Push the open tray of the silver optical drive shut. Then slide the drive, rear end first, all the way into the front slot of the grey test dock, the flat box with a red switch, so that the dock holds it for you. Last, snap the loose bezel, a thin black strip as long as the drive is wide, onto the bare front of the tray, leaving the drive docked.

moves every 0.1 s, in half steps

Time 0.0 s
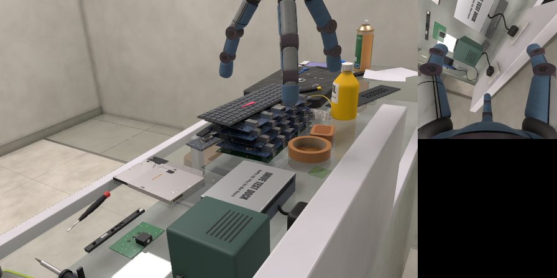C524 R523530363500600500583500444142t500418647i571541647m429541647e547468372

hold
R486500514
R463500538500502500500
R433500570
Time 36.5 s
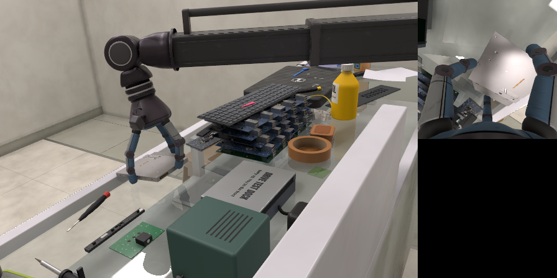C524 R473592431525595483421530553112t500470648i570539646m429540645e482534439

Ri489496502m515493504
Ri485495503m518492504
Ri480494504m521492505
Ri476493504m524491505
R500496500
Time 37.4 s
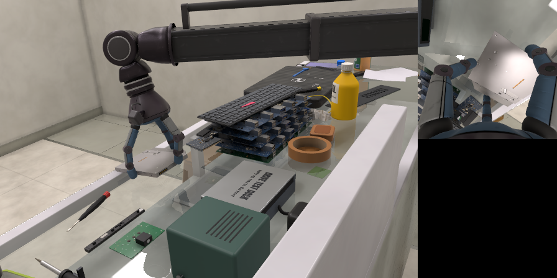C524 R473589431525595483421530553110t500469648i568538645m430539645e482531439

hold
hold
hold
Rt500483500i494499503m509498503
Rt500466499i491499504m514497503
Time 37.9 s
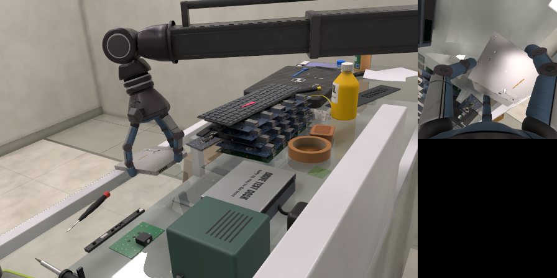C524 R473589431525595483421530553112t500466648i569538645m430538645e482530439

Ri487498505m519496503
Rt500470496i481497506m522497504
Rt500470491i475495506m526497504
Rt500474491i473495505m528498504
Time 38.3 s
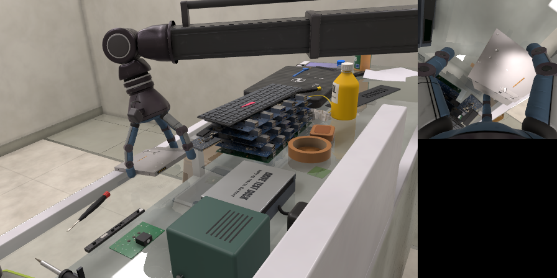C524 R473589431525595483421530553140t500424644i571539646m432537646e482530439

Rt500481492m530498504
Rt500488495m531499504
Rt500491495m532500503
Rt500492495
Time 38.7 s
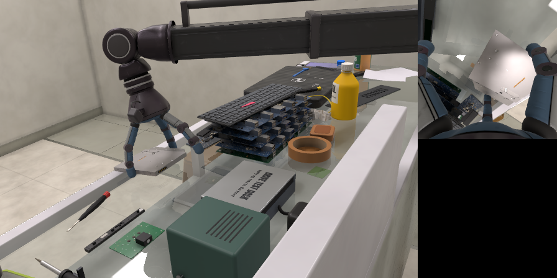C524 R473589431525595483421530553142t500402635i571539646m433541645e482530439

Rt500492494m530497504
hold
R500500500501500502500
hold
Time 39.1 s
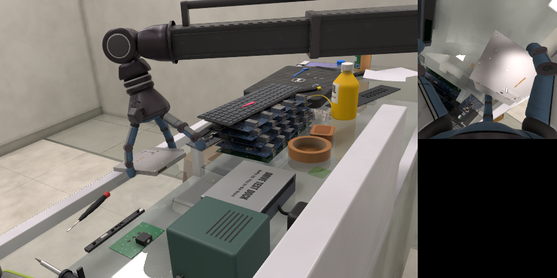C524 R473589431525595483421530553142t500395630i571538645m433542645e482530439

hold
hold
R500496500
R500488500e500490500
R500482500e500484500
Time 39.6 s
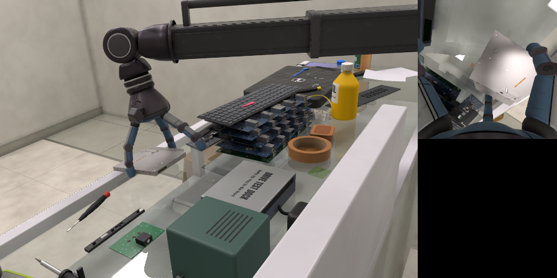C524 R473588431524596484420529553142t500394630i571538646m433542645e482529439

R500484500
hold
hold
hold
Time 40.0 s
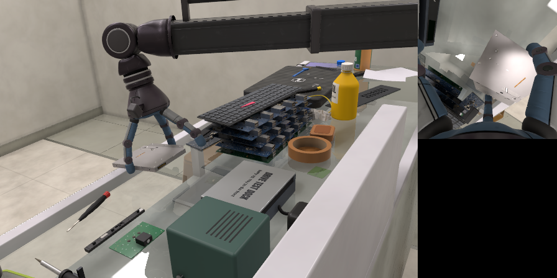C524 R473586431524596484420529553142t500394630i571538646m433542645e482527439

R515500488501500502500
R531502473503502503500
R549504456505502507500
R562504442507502508500
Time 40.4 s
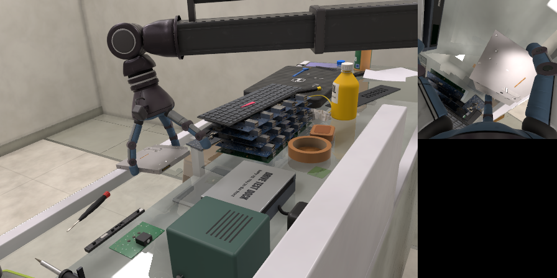C524 R476587428523596485420528554142t500394630i571538646m433542645e487527436

R570506435508500510500
R574506431508502510500
R575506433507502512500
R573504434506502511500
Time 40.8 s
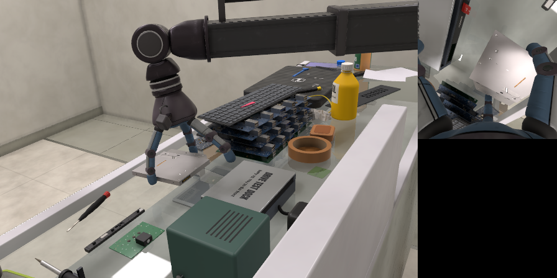C524 R487588417518598488420521556142t500394630i571538646m433542645e501527424

R564504444505502509500
R549502456505500507500
R531502473
R516500485
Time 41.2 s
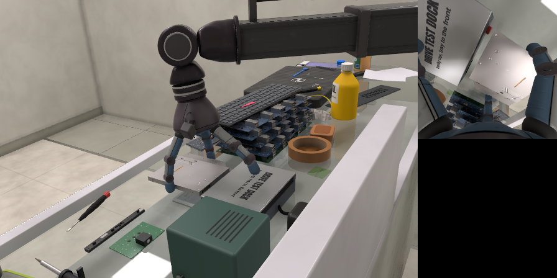C524 R496588410513599491419516556142t500394630i571538646m433542645e513527416

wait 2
R500500500
hold
R500500500
R500500500501500502500
R501500497
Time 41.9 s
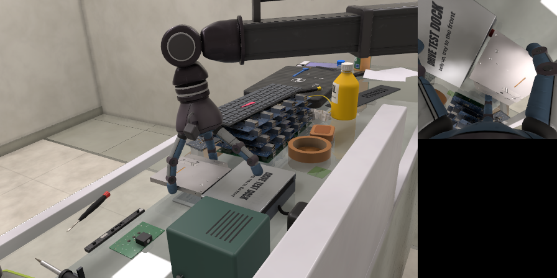C524 R497588409513599491419516556142t500394630i571538646m433542645e514527415

R503500497
R505500496
R507500495
R509500495
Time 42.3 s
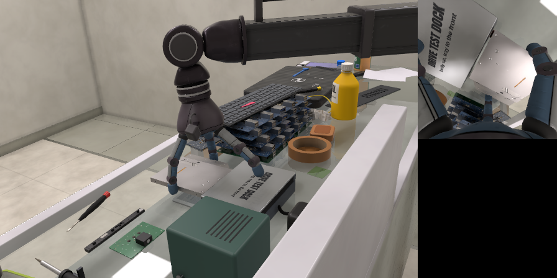C524 R497588409513599491419515556142t500394630i571538646m433542645e515527415

R511500494
R512500493
R515500490
R515500490
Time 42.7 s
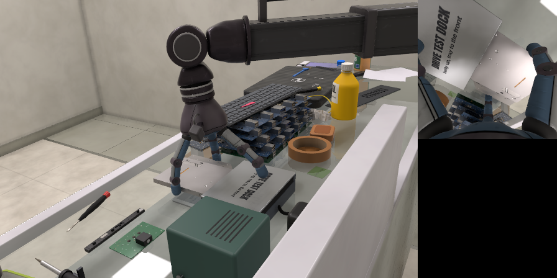C524 R499588408512599492419515556142t500394630i571539645m433542645e516527414

hold
hold
hold
hold
R512500491
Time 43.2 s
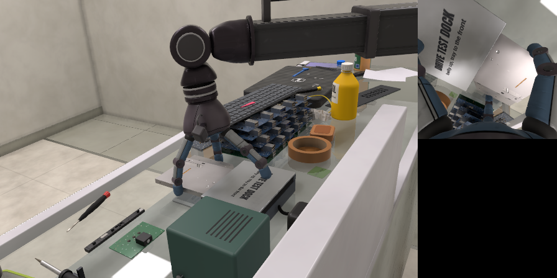C524 R500588407512599492419515557142t500394630i571540645m433544645e518527413

R520500486
R527498481
R530498478
R530500478
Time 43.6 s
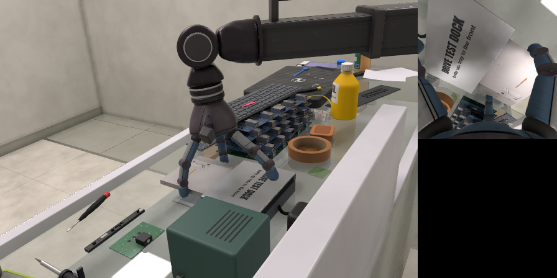C524 R504588405512599492419515557142t500394630i571541645m433544645e520527412

R530500478
R523500483
hold
hold
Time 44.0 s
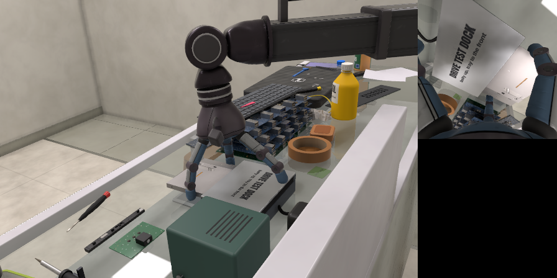C524 R507588402512599492419515556142t500394630i572541645m433545645e524528409

hold
hold
Rt500498499i474492506m502492502
Rt500497498i481496505m497495500
Ri499503500m488503495
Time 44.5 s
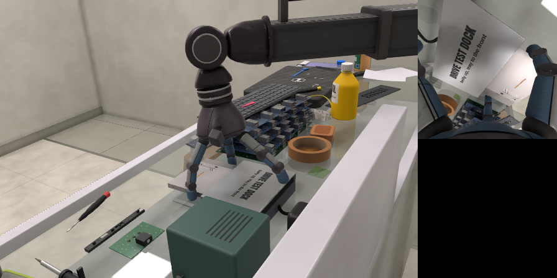C524 R506589402512599491419515556142t500393629i568541646m429542644e524528409

Ri519511489m481510489
Rt500499499i527513483m479512486
R501500502i523511484m484509488
R500500500i513506490
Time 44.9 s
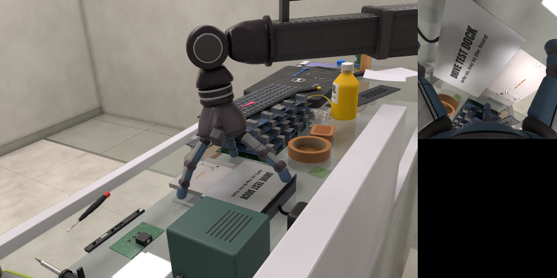C524 R507588402512599491419515556142t500391627i590553633m408553632e524528409

hold
hold
R500498500
R500490500e500490500
R500474500e500474500
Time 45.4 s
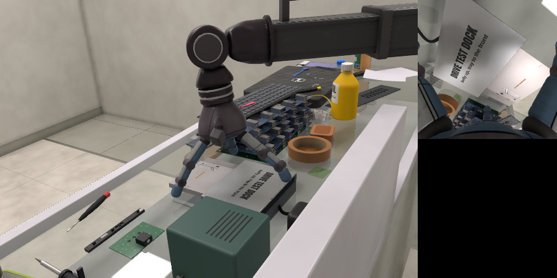C524 R507588402512599492419515556142t500391627i596555628m405555629e524527409

R500456500e500458500
R500448500e500448500
R500454500e500454500
hold
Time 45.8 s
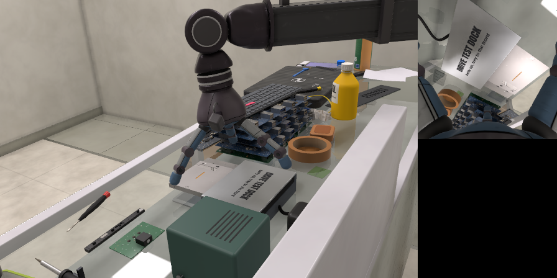C524 R507581402512599492419515556142t500391627i596555628m405555629e524520409

hold
hold
hold
R495500504500482500500t500504503i496498503m503498503
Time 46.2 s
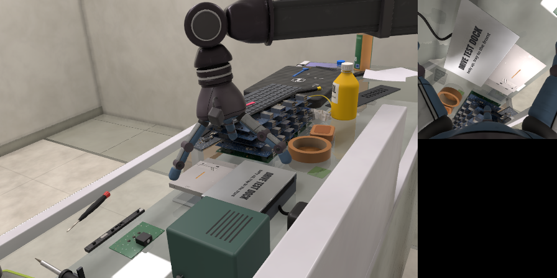C524 R507580402512599492419515556142t500391627i596555628m405555629e524519409

R491500510501460502500t500509507i491495506m509495506
R485500516501434504500t500512510i489493509m511494509
R481500522502416506500t500512510i489493509m510494508
R479500523502404506500t500511509i490494508m509495507
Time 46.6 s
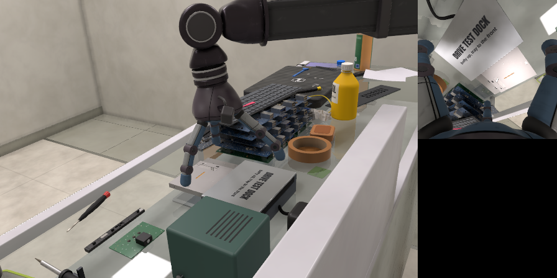C524 R505580405513599496404513525142t500404638i584548638m416549638e522519409

R479502523500398506500t500512508i491495507m508495506
R480502520500396506500t500512507i489494507m510494507
R481502518500396506500t500511504i488493505m512493506
R484500515498398505500t500508502i494497503m510494504
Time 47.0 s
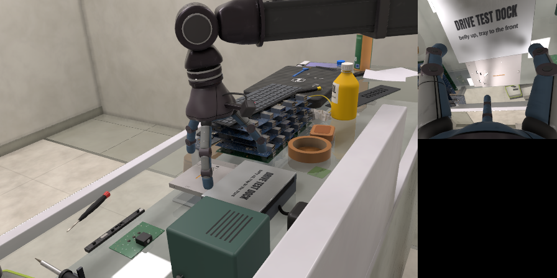C524 R501580408509600503405510469142t500419646i571541646m428541645e521519409

R486500514498398505500m504498502
R488500513498398505500t500501500i498499501m502499501
R487500511496396506500t500501500i483490504m515491504
R488502509495396504500t500495499i497498500m502499500
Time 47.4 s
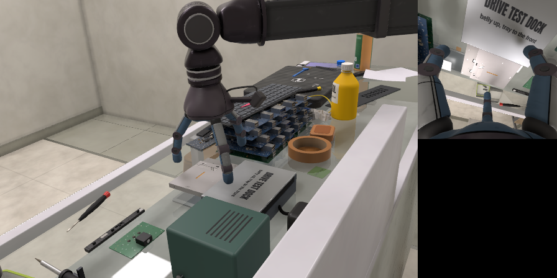C524 R499580410504600505436506423132t500422646i562536648m438536649e521519409

R489500506495396504500t500501500
R491500505494398502500t500501500
R493500503494398502500
R494500500494398502500
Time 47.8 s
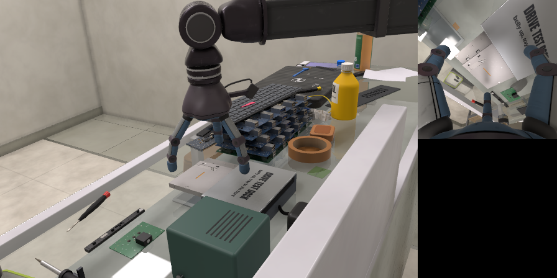C524 R498580411501600503487503401139t500422646i567539646m433539647e522519411

R495502498494396500500
R496500495496396500500
R496500495496396500500
R497500493495396498500
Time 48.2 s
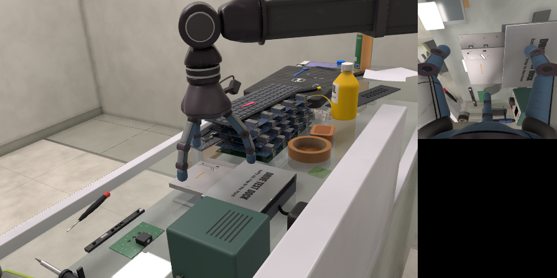C524 R497580410500600500543500410139t500422646i567539646m433539647e522519412

R499500492495400498500
R501500491497412497500
R501500491497430499500
R500500494499456498500
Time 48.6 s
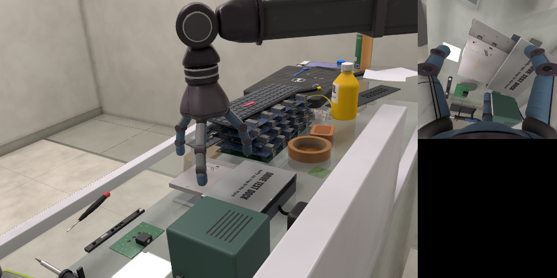C524 R497580409502600498579498439139t500422646i567539646m433539647e521519412

hold
hold
R500500500500498500500
hold
hold
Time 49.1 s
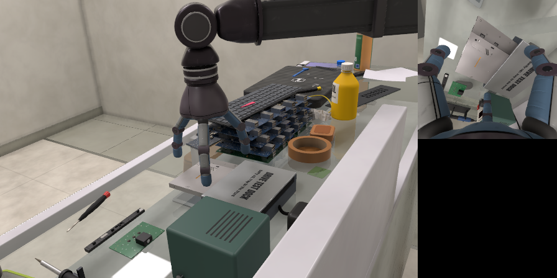C524 R497580409502600499583497444139t500422646i567539646m433539647e520519411

Ri511506496m488507495
Ri517510492m482510491
Ri516509492m483510491
Ri513507492m488507492
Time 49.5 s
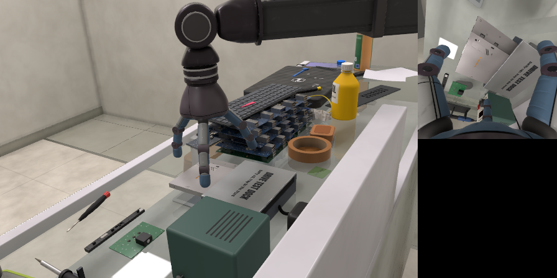C524 R497580409502600498583497444142t500422646i583548639m416549638e520519411

hold
hold
hold
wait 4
R500510500e500510500
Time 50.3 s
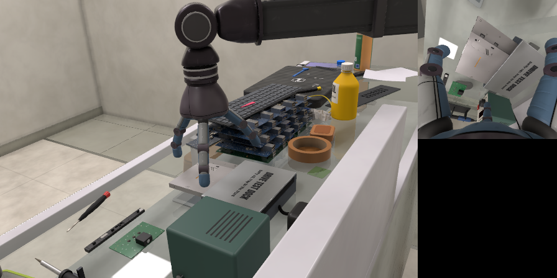C524 R497580409502600498583497444142t500422646i589551635m411551635e520519411

R500526500e500526500
R500544500e500542500
R500554500e500554500
R500548500e500548500
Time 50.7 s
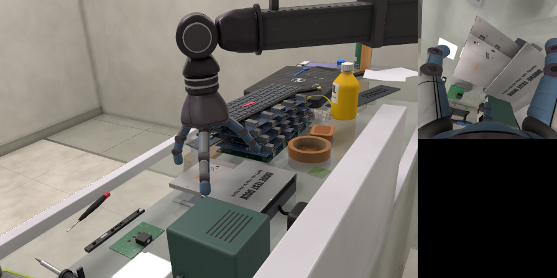C524 R497586409502600498583497444142t500422646i589551635m411551635e520524411

R500532500e500532500
hold
hold
hold
